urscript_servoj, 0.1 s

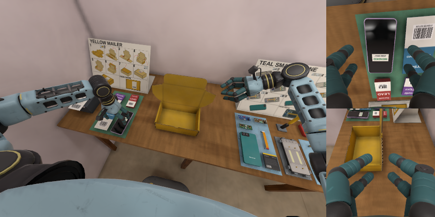R joints 49 41 -34 71 106 -87 17, 555 -187 220, 1 82 -58, 100 -2 0, 25, tips 18 -21 131, 19 21 131, -19 21 131, -19 -20 131. L joints 53 75 -72 117 74 -79 -55, 389 318 85, -2 1 -100, 11 99 0, 86, tips 19 51 131, 19 -51 131, -19 -51 131, -19 51 131. Torso joints 742. Base. Head 12 55. Camera 124 15 628, 56 12 -82, 21 -98 0
servoj([0.8570, 0.7162, -0.5959, 1.2444, 1.8468, -1.5201, 0.2913]) # right
rq_move(198) # right
set_thumb([0.018, -0.021, 0.131]) # right
set_index([0.019, 0.021, 0.131]) # right
set_middle([-0.019, 0.021, 0.131]) # right
set_ring([-0.019, -0.020, 0.131]) # right
servoj([0.9312, 1.3084, -1.2622, 2.0349, 1.2960, -1.3853, -0.9558]) # left
rq_move(58) # left
set_thumb([0.019, 0.051, 0.131]) # left
set_index([0.019, -0.051, 0.131]) # left
set_middle([-0.019, -0.051, 0.131]) # left
set_ring([-0.019, 0.051, 0.131]) # left
set_torso([0.742])
set_base([0.000, 0.000, 0.0000])
set_head([0.2088, 0.9594])

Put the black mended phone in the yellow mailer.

servoj([0.8576, 0.7155, -0.5962, 1.2429, 1.8466, -1.5204, 0.2909]) # right
rq_move(196) # right
set_ring([-0.019, -0.021, 0.131]) # right
servoj([0.9023, 1.2710, -1.2843, 1.9869, 1.2587, -1.3457, -0.9590]) # left
